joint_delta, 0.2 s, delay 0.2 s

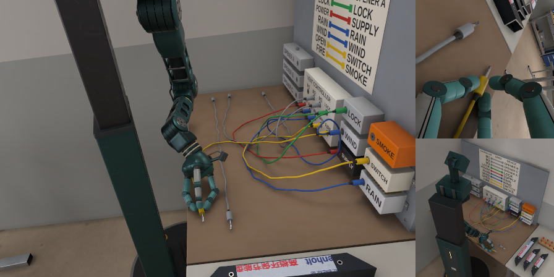R joints 113 -37 128 42 -64 26, 53 -270 19, -25 -83 -50, -90 1 43, 16, tips 0 -17 152, 13 8 152, -15 9 152. Torso joints 677. Base. Camera -55 -872 605, 21 83 -52, 94 -31 -11

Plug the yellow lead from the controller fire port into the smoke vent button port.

R500500499501500500484t500506499i497498498m506496498 B500500500
